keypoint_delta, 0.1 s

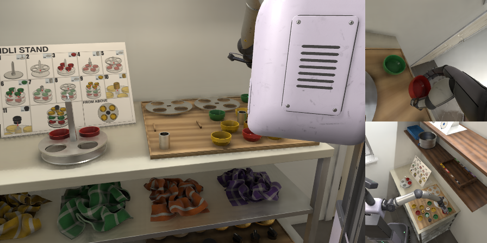R 301 301 1145, 0 100 0, 85 0 53, 54, tips 13 7 104, 20 73 105, 5 74 105, -8 35 50. Base. Camera 384, 0 35 94, 100 0 0

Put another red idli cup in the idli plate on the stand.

R481495489514499505487499491t500506500i500496500m500498500r500501499 B500500500
